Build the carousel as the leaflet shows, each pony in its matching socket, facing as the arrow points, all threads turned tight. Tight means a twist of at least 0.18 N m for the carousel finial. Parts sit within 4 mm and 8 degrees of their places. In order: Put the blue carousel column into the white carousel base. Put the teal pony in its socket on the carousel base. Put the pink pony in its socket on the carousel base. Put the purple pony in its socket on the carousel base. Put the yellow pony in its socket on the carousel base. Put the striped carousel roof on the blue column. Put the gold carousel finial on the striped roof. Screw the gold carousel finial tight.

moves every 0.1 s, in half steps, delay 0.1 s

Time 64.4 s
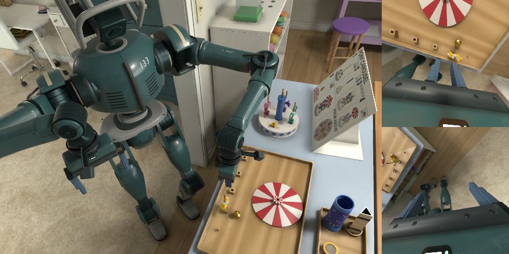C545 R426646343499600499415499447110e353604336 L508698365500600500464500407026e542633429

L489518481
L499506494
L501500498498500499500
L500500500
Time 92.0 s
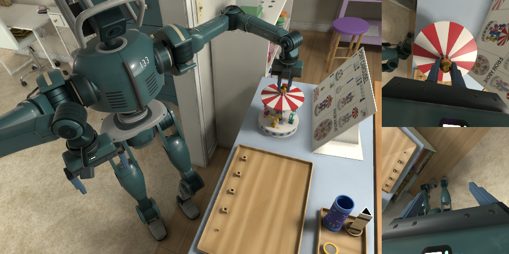C545 R426646343499600499415499447110e353604336 L576684466501600498580498440026e528629525

L498500499500612500500
L498500499501612498500e501500498
L498500499501610498500
L498500499500608500500
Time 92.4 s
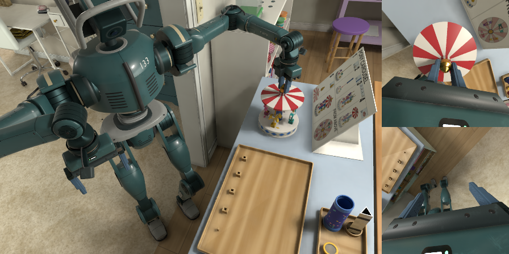C545 R426646343499600499415499447110e353604336 L576684466501600499520498402026e528629525

L498500499500604500500e502500497
L498500499500584500500
L498500499500560500500
L498500499500532500500
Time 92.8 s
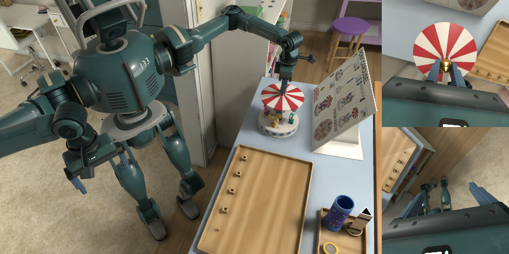C545 R426646343499600499415499447110e353605337 L576684466501600498459499409026e528629525

L498500499500512500510
L498500499500502500509
hold
hold
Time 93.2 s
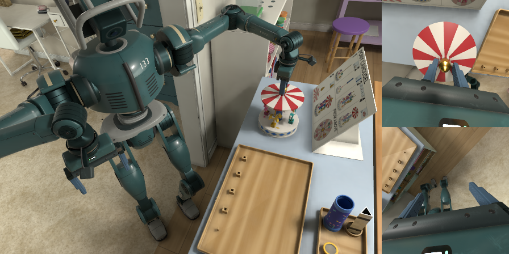C545 R426646343499600499415499447110e353605336 L575684466500600498454499411035e528629525

L502500501500494500500
L502500501500474500500
L500500500500448500500e498508499
L500500500500422500500
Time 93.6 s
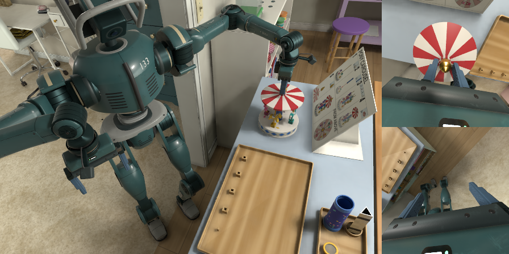C545 R426645343499600499415499447110e353604336 L575684466501600498480499402035e528629525

L500500500499404502500
L500500500499394502500
L500498500500390500500e500504500
L500500500500390500500
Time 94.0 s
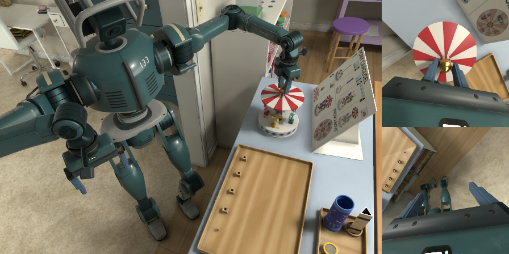C545 R426646343499600499415499447110e353604336 L575684466501600498555498417035e528629525

L500500500500390500500
L500500500499390502500e501500498
L500500500499390502500
L500500500500390500500e497508500
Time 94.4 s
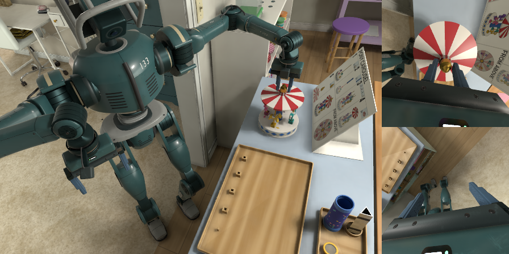C545 R426646343499600499415499447110e353605336 L575684466501600498596499474035e528629525

L500500500500390500500
L501500498498390499500
L500502500500390500500
L500500500500390500500e499506502
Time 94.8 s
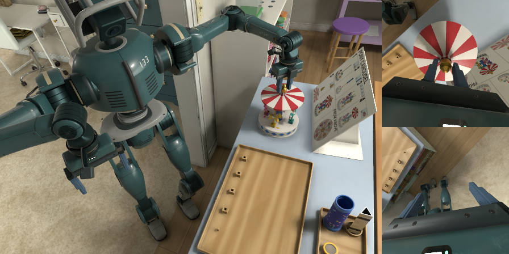C545 R426646343499600499415499447110e353604336 L576684466501600499579500561035e528629525

L500500500500390500500
L500500500499390502500
L500498500499390502500
L500500500500390500500e501502498
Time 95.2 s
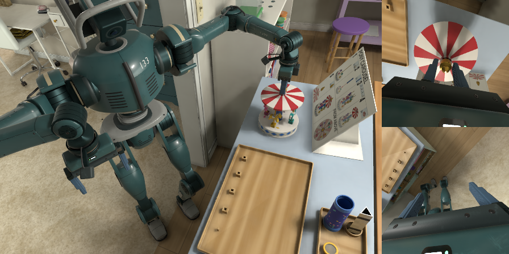C545 R426645343499600499415499447110e353604336 L576684466501600499519501598035e528629525

L500500500500390500500
L500500500500390500500
L499500502500390500500e501502498
L500500500500392500500
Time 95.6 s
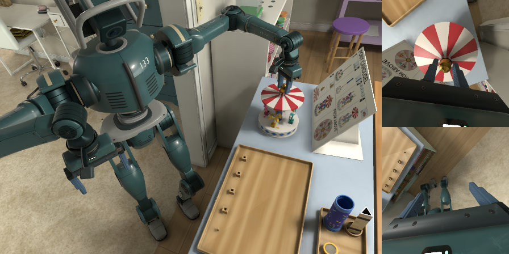C545 R426646343499600499415499447110e353604336 L575684466501600500433501574035e528630525

L500500500500398500500
L500500500499416502500e501502498
L500500500499440502465
L500500500500468500500
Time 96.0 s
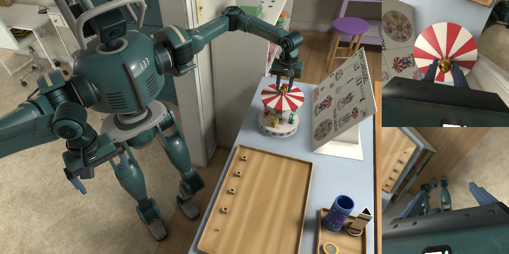C545 R426646343499600499415499447110e353605337 L575684466500600499405501531032e528630525

hold
L500500500500498500500
hold
hold
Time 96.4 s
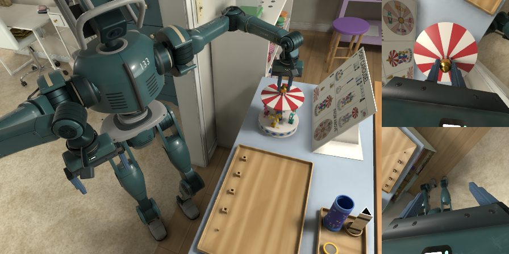C545 R426646343499600499415499447110e353605337 L576684466501600499403501526026e528630525

L500500500500526500500
L498500499500554500500
L498500499500580500500e497506500
L500500500500598500500
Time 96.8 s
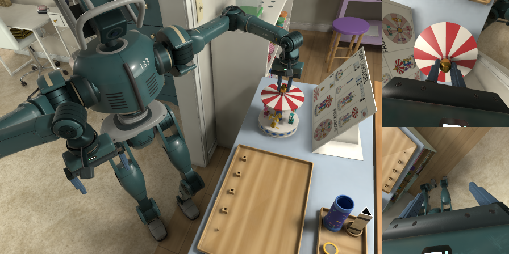C545 R426645343499600499415499447110e353604336 L576684466501600499424501565026e528630525

L500500500500608500500
L500500500500610500500
L498500499500610500500e500502500
L498500499500610500500
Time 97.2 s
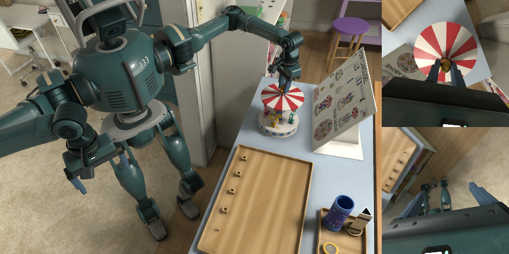C545 R426646343499600499415499447110e353604336 L576684466501600499486501599026e528630525

L498500499500610500500
L498500499500612500500e501500498
L498500499500612500500
L498500499500610500500
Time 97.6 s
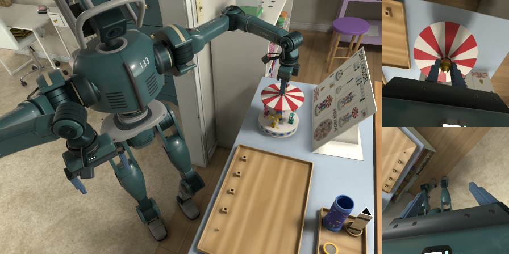C545 R426646343499600499415499447110e353604336 L576684466501600499571500571026e528630525

L498500499500610500500e501500498
L498500499500610500500
L498500499500610500500e501502498
L498500499500610500500
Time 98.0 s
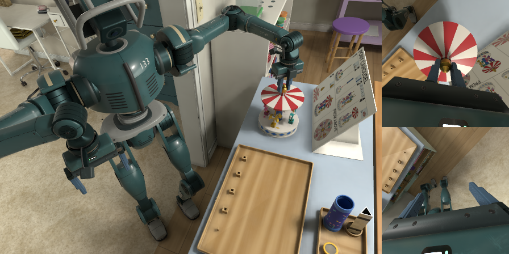C545 R426646343499600499415499447110e353605337 L576684466500600499600500497026e528629525

Re501500498 L498500499500610500500e500504500
L498500499500610500500
L498500499500610500500
L498500499500610500500e501500498
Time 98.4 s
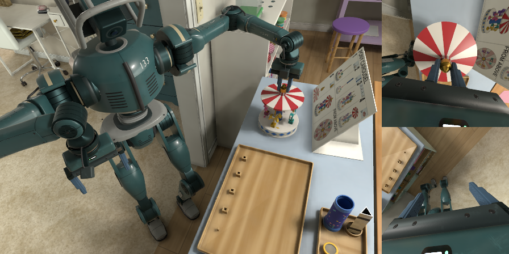C545 R426646343499600499415499447110e353605336 L576684466500600499573499432026e528629525

L498500499500612500500
L498500499500610500500
L498500499500608500500e501500498
Re499494502 L498500499500602500500
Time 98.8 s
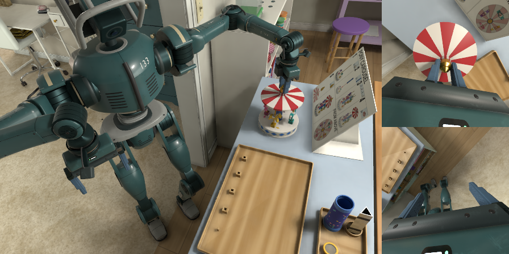C545 R426646343499600499415499447110e353605336 L576684466500600499500499400026e528629525

L498500499500584500500e501502498
L498500499500562500500
L498500499500534500500
L498500499500510500510
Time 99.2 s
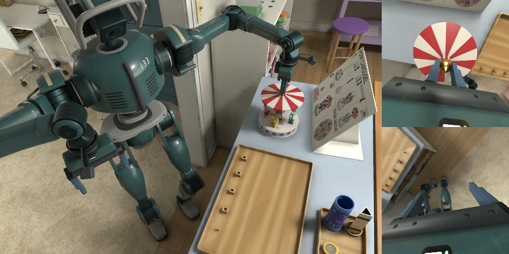C545 R426646343499600499415499447110e353604337 L576684466500600499455499411026e528629525

L498500499500500500509
hold
hold
L502500501500496500500
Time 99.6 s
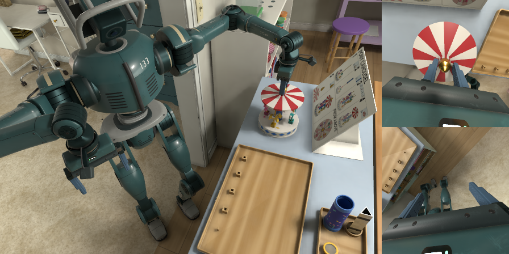C545 R426646343499600499415499447110e353604337 L575684466500600499455499411035e528629525

L502500501500474500500
L500500500500448500500
L500500500500422500500e498508499
L500500500500404500500
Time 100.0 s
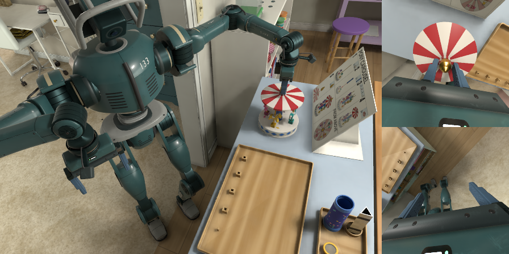C545 R426646343499600499415499447110e353604337 L575684466500600499488499401035e528629525

L500500500500394500500
L499502502500390500500
L500500500500390500500e500504500
L500500500500390500500
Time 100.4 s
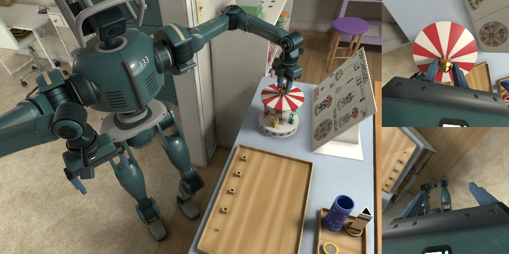C545 R426646343499600499415499447110e353604337 L575685466500600499571499430035e528629525

L500498500500390500500
L500500500500390500500e501500498
L500500500500390500500
L500500500500388500500e501502498
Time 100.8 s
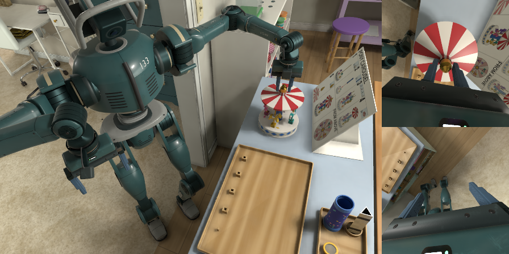C545 R426646343499600499415499447110e353604337 L575684466500600499600500504035e528629525

L500500500500388500500
L500500500500390500500e500502500
L500500500500390500500
L500500500500390500500e497506500
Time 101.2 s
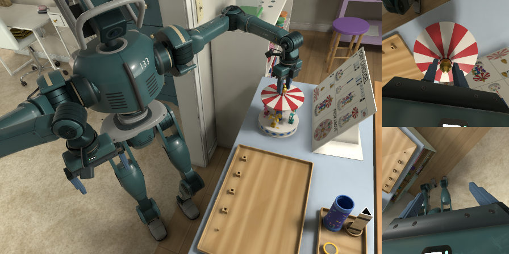C545 R426646343499600499415499447110e353605337 L575684466500600499572501570035e528630525

L500500500500390500500
L500500500501390498500
L500502500500390500500e500504500
L500500500500392500500
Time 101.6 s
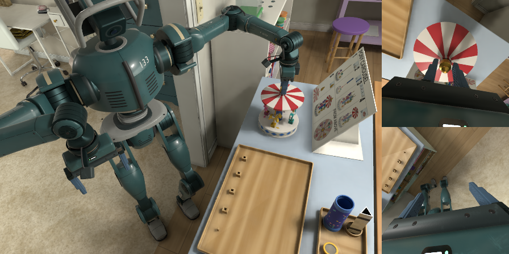C545 R426646343499600499415499447110e353604337 L575684466501600499498501600035e528630525

L500500500500390500500
L500500500500390500500e500500500
L500500500500392500500
L500500500500398500500
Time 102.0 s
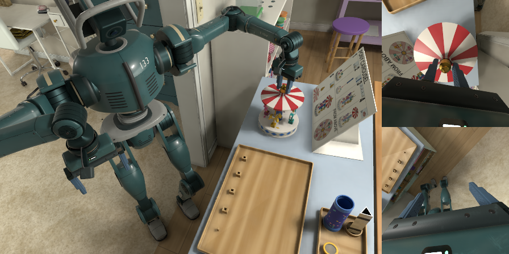C545 R426646343499600499415499447110e353604337 L575684466501600499420501560035e528630525

L500500500500416500500e501500498
L500500500500440500465
L500500500500468500500
hold
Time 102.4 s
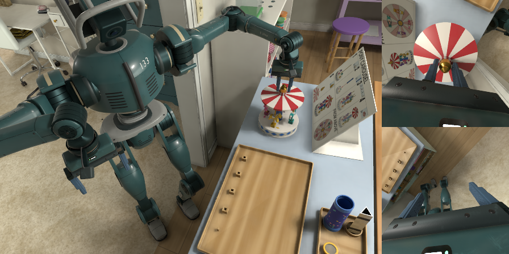C545 R426646343499600499415499447110e353604337 L576684466501600499404501526026e528630525

L500500500500498500500
hold
hold
L500500500500526500500
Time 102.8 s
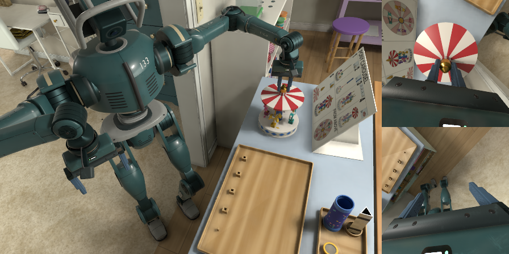C545 R426646343499600499415499447110e353604337 L576684466501600499404501528026e528630525

L499500502500554500500e501502498
L500500500500580500500
L500500500502598501500
Re501500498 L500500500503606500500e500502500
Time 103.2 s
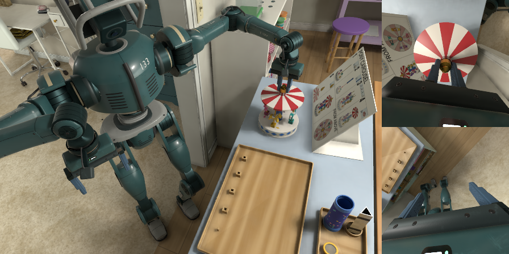C545 R426645343499600499415499447110e353604337 L576684466501600499439501579026e528630525

L500500500501610498500
L500500500500610500500
L500500500500610500500e501500498
L500500500500610500500
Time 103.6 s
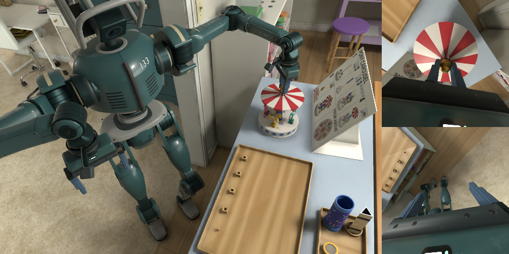C545 R426646343499600499415499447110e353605336 L575685466501600499506501600026e528630525

L500500500500612500500
L500500500501612498500e498504499
L500500500501610498500
L500500500503610500500
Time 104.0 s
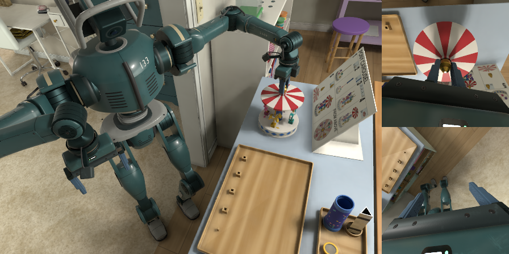C545 R426645343499600499415499447110e353604336 L576685466501600499577500563026e527630525

L500500500503610500500e500502500
L498500499500610500500
L498500499500610500500
L498500499500610500500
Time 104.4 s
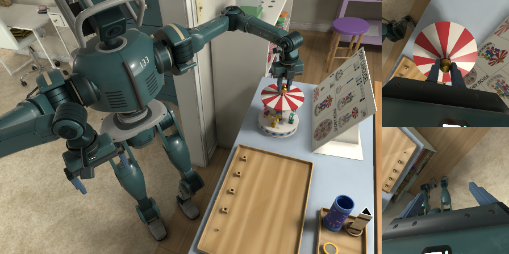C545 R426646343499600499415499447110e353604336 L576685467501600499597499476026e528629525

L498500499500612500500e500502500
L498500499500610500500
L498500499501610498500
L498500499501610498500e501498498
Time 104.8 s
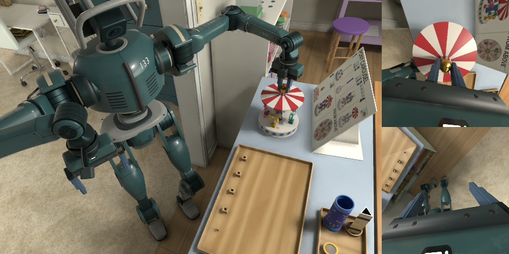C545 R426646343499600499415499447110e353605336 L576685466501600499549498413026e528629525

L498500499500610500500
L498500499502608501500e502502497
L498500499502604501500
L498500499500584500500
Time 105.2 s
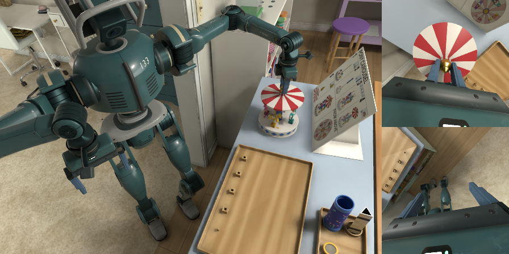C545 R426645343499600499415499447110e353604336 L576685466501600499474499404026e528629525

L497500500500560500500
L497500500500534500500
L497500500502512501510
hold
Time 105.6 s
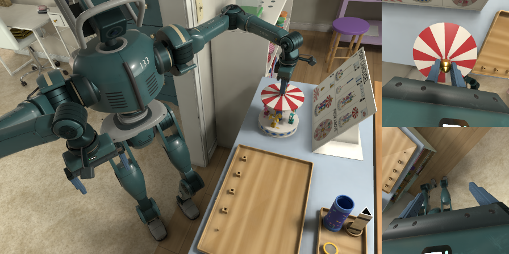C545 R426646343499600499415499447110e353604336 L576685466501600499454499411028e528628525

hold
hold
L500500500500496500500
L500500500498474499500e497510500
